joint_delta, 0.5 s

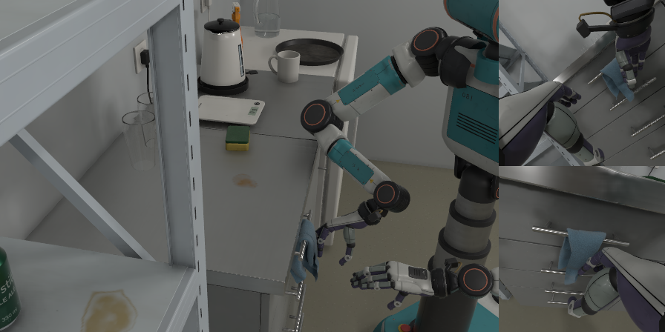R joints 52 33 -98 117 6 -105 160, 419 -98 697, 39 20 -90, 45 -89 0, 62, tips 15 17 122, 21 77 123, 4 111 122, -13 109 118, -29 104 97. L joints 10 49 -47 111 -11 -3 48, 439 77 728, 43 -44 -79, -56 55 -62, 93, tips 15 10 122, 21 -103 119, 4 -105 123, -12 -105 119, -28 -102 98. Torso joints 352. Camera 1181 702 1635, -46 -72 -52, -85 53 1

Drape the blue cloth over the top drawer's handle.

R614512400614589594396499t500500500i500500500m500499500r500499500l500500500 L500500500501500500500500t500500500m500499500r500500500
